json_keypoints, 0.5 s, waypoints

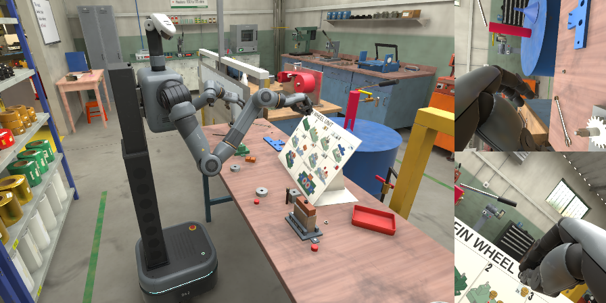R 609 -338 1117, 63 -14 -77, 75 -16 64, 0, tips 17 42 123, 24 53 125, 6 50 124, -13 41 61. L 517 225 1001, 46 49 -74, -80 58 -12, 74, tips 17 -1 124, 28 -92 125, 6 -92 125, -13 -40 67. Base. Camera -116 -1242 1485, 32 84 -44, 93 -37 -3
{"right": {"points": [533.9, -321.8, 1209.7, 601.3, -336.5, 1111.1, 616.4, -339.6, 1123.9], "thumb": [16.5, 41.7, 122.9], "index": [24.0, 52.7, 125.1], "middle": [5.6, 50.4, 124.3], "ring": [-13.3, 41.5, 60.8]}, "left": {"points": [461.7, 167.1, 1089.9, 478.9, 252.9, 995.1, 554.8, 197.9, 1006.1], "thumb": [17.1, -0.9, 123.8], "index": [27.7, -91.7, 124.5], "middle": [5.6, -92.0, 124.6], "ring": [-13.1, -40.1, 66.7]}, "base": [0.0, 0.0, 0.000]}

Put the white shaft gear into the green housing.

{"right": {"points": [533.9, -321.8, 1210.0, 601.2, -336.4, 1111.2, 616.3, -339.5, 1124.0], "thumb": [16.9, 43.9, 121.8], "index": [23.9, 49.3, 124.0], "middle": [5.6, 48.9, 123.5], "ring": [-13.5, 41.3, 60.3]}, "left": {"points": [507.3, 224.0, 1093.8, 475.5, 265.8, 976.3, 565.2, 240.5, 980.1], "thumb": [17.0, -2.0, 124.0], "index": [27.6, -91.3, 124.6], "middle": [5.6, -91.4, 124.7], "ring": [-13.1, -40.1, 66.9]}, "base": [0.0, 0.0, 0.001]}
